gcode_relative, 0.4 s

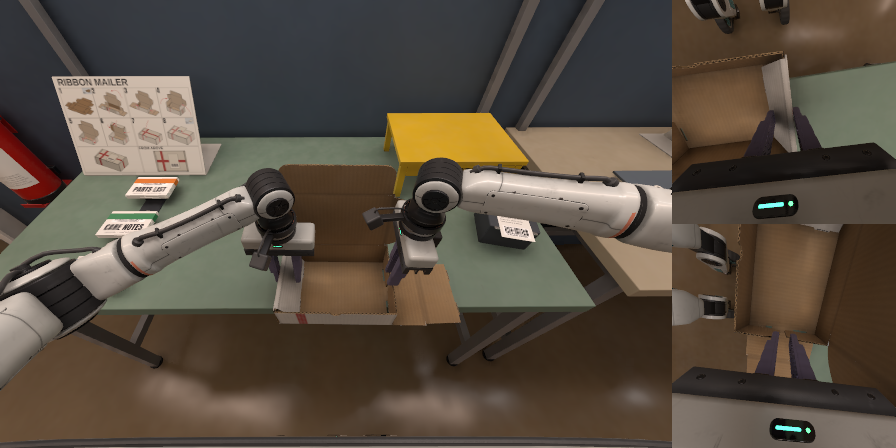R 426 -124 77, 1 8 -100, 100 0 1, 20. L 440 109 46, 1 3 -100, 0 100 3, 34. Base. Head 0 50. Camera 145 0 578, 65 0 -76, 0 -100 0

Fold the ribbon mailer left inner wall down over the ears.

T1 G91 G1 X0.0 Y0.0 Z0.0 A0.0 B0.0 C0.0 S21.8
T2 G91 G1 X-0.2 Y5.8 Z-13.9 A5.5 B0.0 C0.0 S8.9
